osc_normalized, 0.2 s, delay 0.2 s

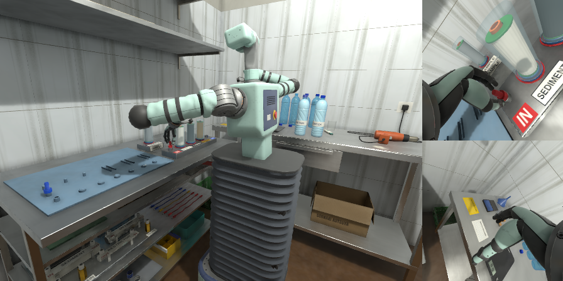R 270 -506 313, 0 0 -100, 50 -87 1, 81, tips 13 -10 103, 18 89 104, 3 90 105. L 447 100 81, 0 0 -100, -98 19 0, 31, tips 12 -17 104, 20 -61 106, 6 -60 105. Base. Camera -303 924 393, 49 -83 -26, -86 -52 3

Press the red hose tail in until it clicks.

[0.000, 0.000, 0.000, 0.000, 0.000, 0.000, -1.00, 0.000, 0.000, 0.000, 0.000, 0.000, 0.000, 0.000, 0.000, 0.000, -0.001, -0.002, 0.011, 0.000, 0.000, 0.000, 0.20, 0.000, 0.000, 0.000, 0.000, 0.000, 0.000, 0.000, 0.000, 0.000, 0.000, 0.000, 0.000]
